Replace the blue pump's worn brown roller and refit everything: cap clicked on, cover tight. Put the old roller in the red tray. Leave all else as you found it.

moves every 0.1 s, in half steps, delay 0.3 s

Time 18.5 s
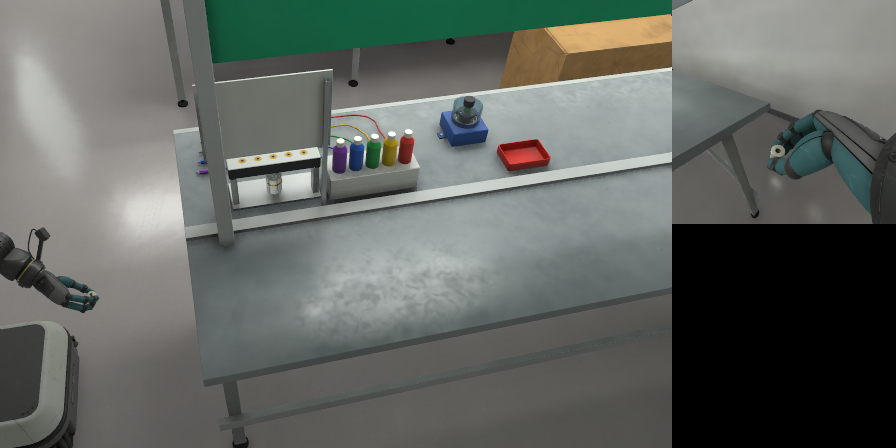C548 R373792457562570535549500413011t513526605i520550605m505551605e299694487

B500521485
B501525482
B501529479
B501533477
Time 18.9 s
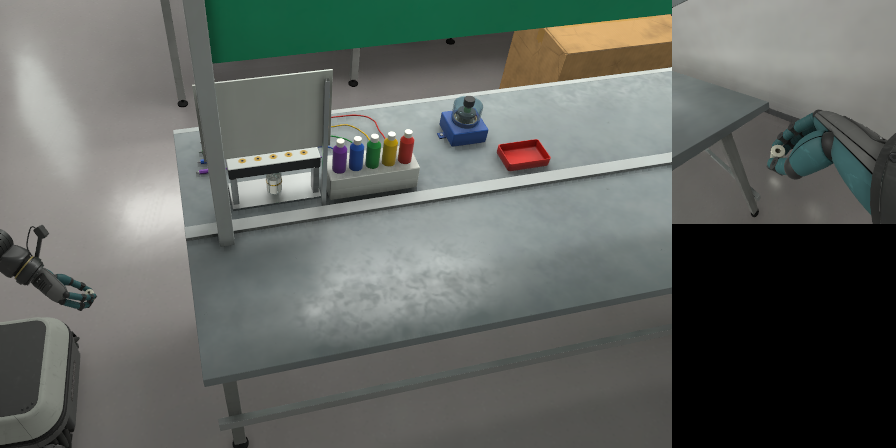C548 R371792459563570533547500411011t513526605i520550605m505551605e298694491

B501537474
B501541472
B501545469
B501548467
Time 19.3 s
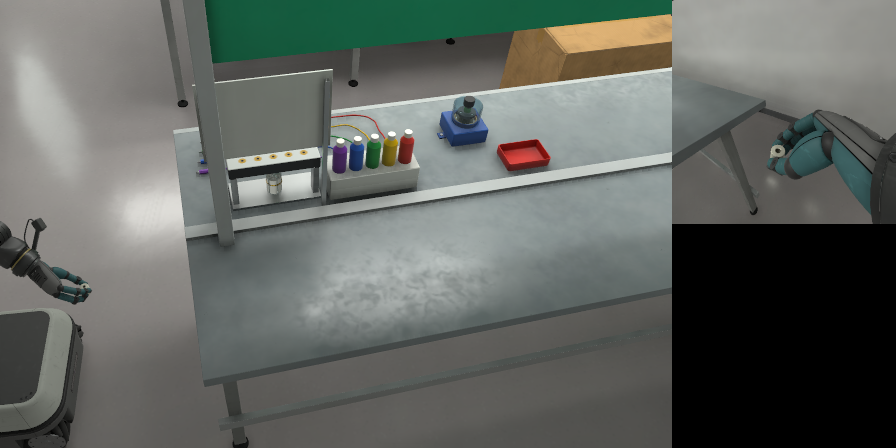C548 R368792463565570529541500409011t513526605i520550605m505551605e296694499

B501551465
B502553462
B502557460
B502560458
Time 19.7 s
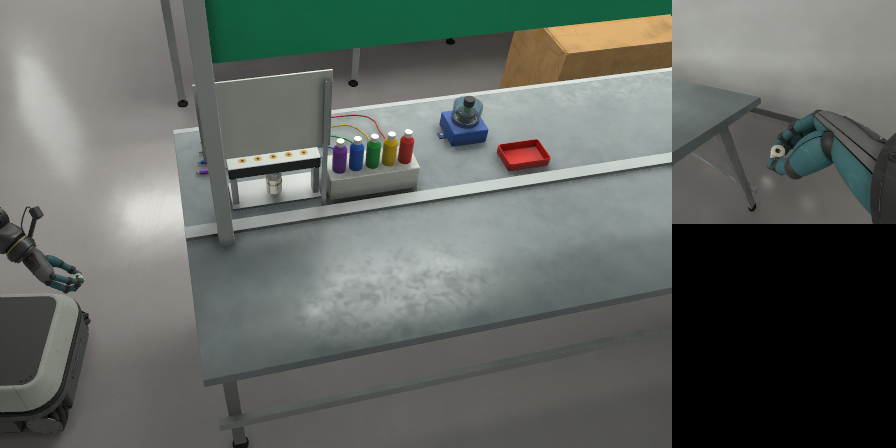C548 R362792470567570524533500406011t513526605i520550605m505551605e293694513

B503563457
B503565455
B503567453
B503569451
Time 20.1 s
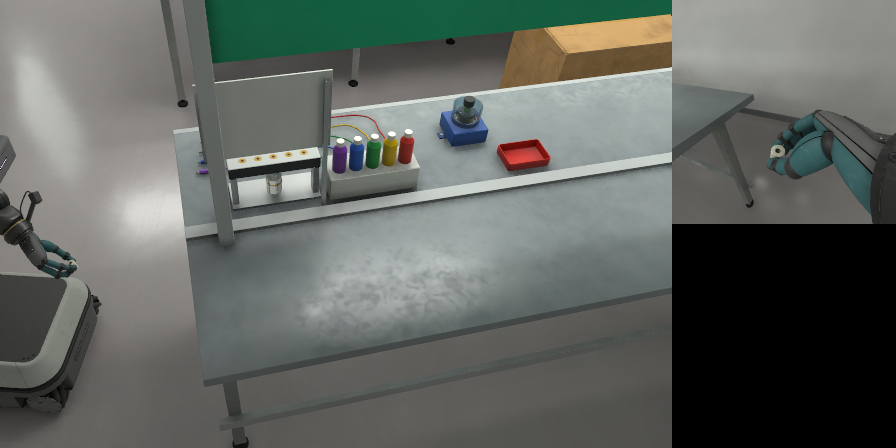C548 R355792480569570516522500402011t513526605i520550605m505551605e292694530

B503571450
B503573449
B504574448
B504576447
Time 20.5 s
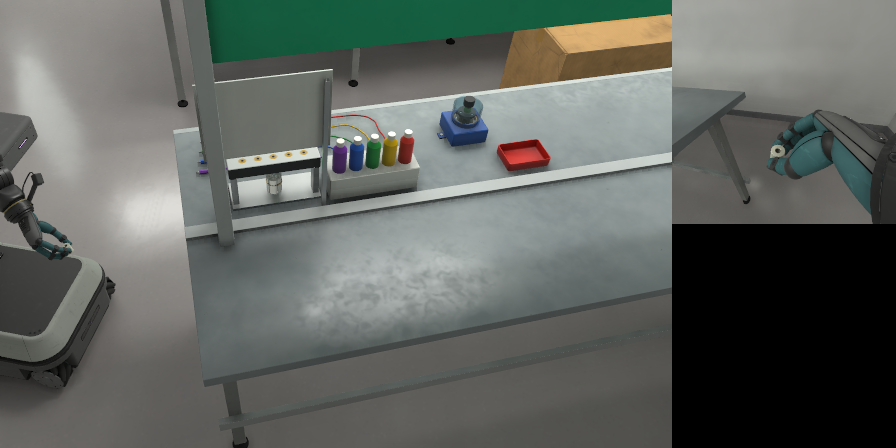C548 R349792493571570506509500400011t513526605i520550605m505551605e294694551

B504577446
B504578446
B504578445
B504579445
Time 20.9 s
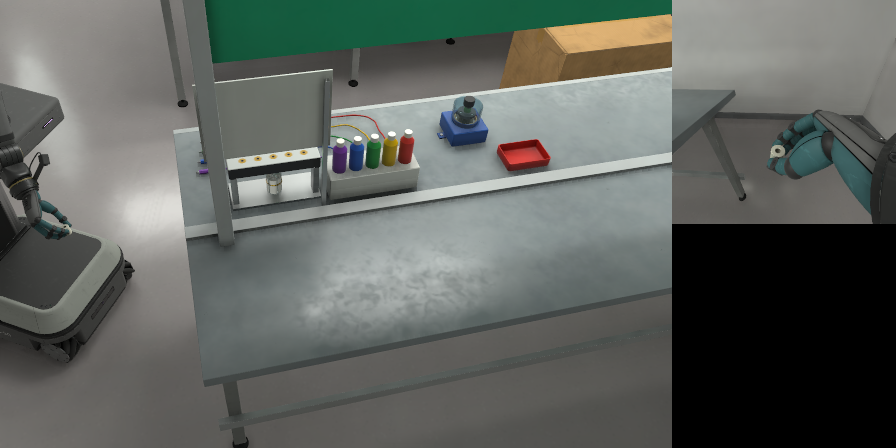C548 R345792508571570496494500400011t513526605i520550605m505551605e299694574

B504579445
B504580445
B504579444
B504579444
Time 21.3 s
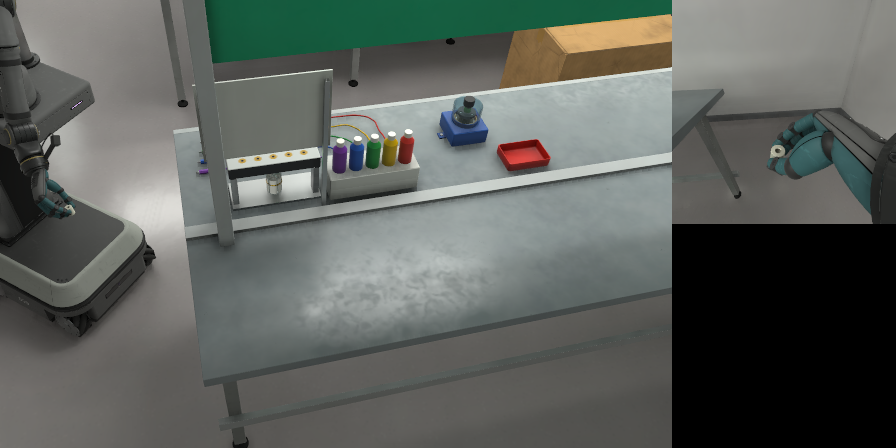C548 R342792524569570484478500402011t513526605i520550605m505551605e307694596

B504578445
B503578446
B503576447
B504575448
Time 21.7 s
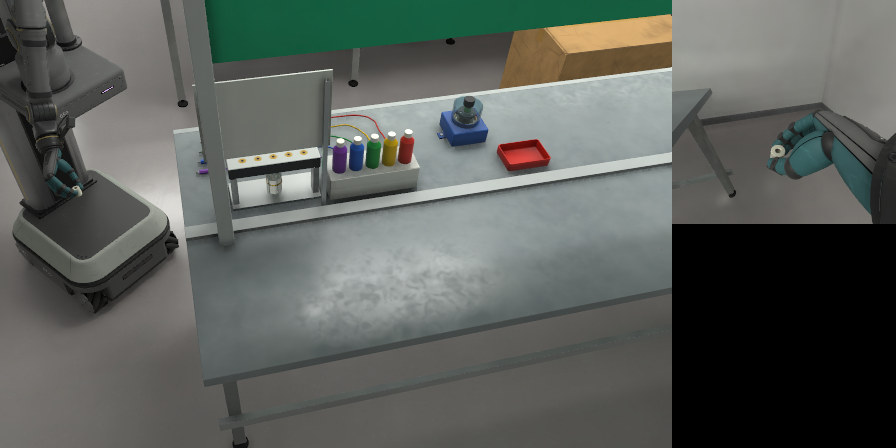C548 R343792541566570473462500407011t513526605i520550605m505551605e320694618

B504574448
B503572449
B503570451
B503568453
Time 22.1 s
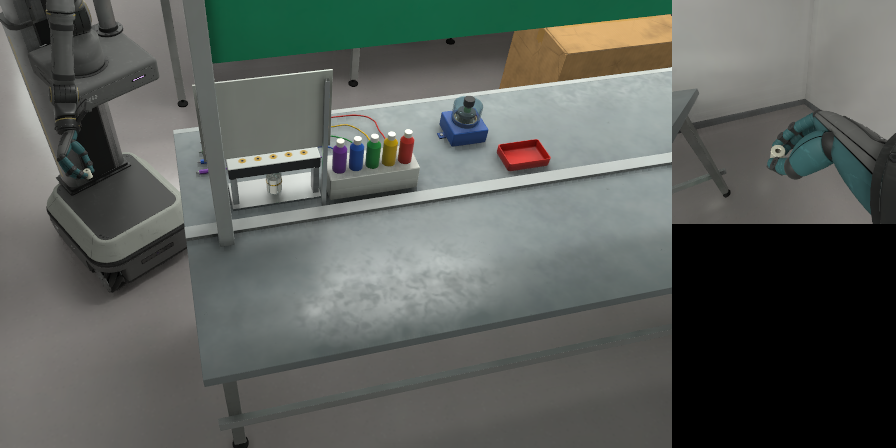C548 R346792557561570463448500414011t513526605i520550605m505551605e335694636

B503566454
B503564455
B502561457
B502558459
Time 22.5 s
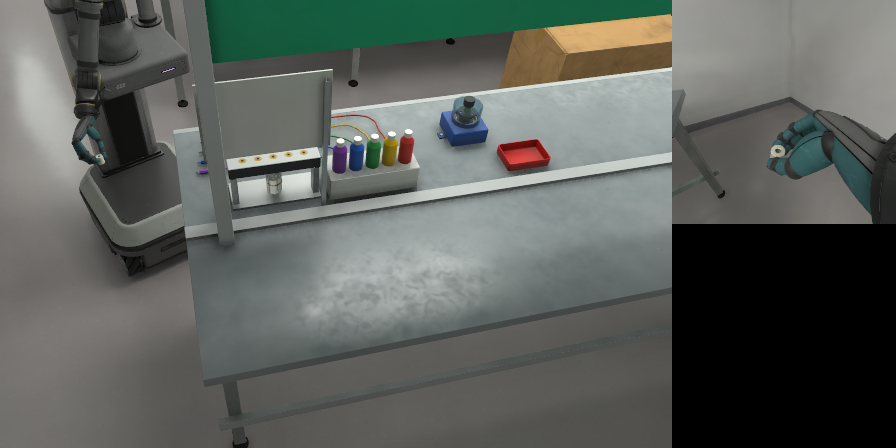C548 R351792571555570455437500423011t513526605i520550605m505551605e351694651

B502556461
B502553464
B501549466
B501546468
